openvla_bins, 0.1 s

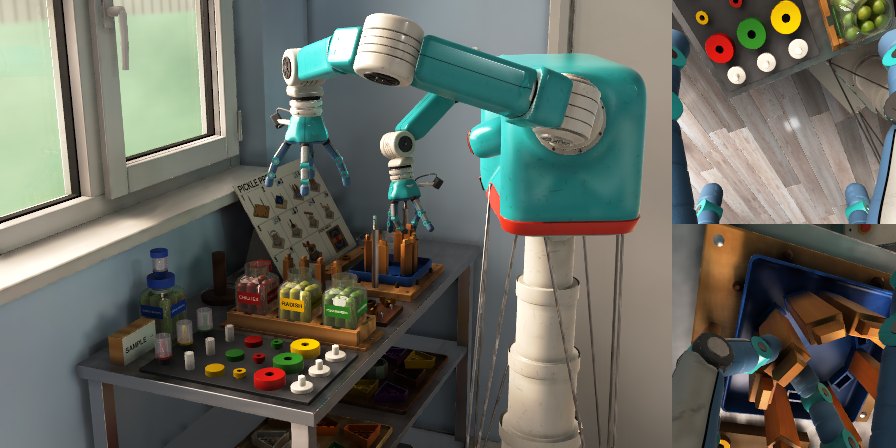R 184 13 2207, 14 99 10, -81 17 -57, 10, tips 0 -11 122, 83 0 119, 0 12 121, -75 0 122. L -53 -81 1650, 2 96 27, 5 -27 96, 126, tips 0 73 123, 73 0 123, 0 -73 123, -73 0 123. Base. Camera 732, -1 -96 -27

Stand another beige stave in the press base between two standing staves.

128 132 130 128 128 128 0 128 128 128 128 128 128 128 128 128 128 128 128 128 128 128 128 128 128 255 128 128 128 128 128 128 128 128 128 128 128 128 128 128 128
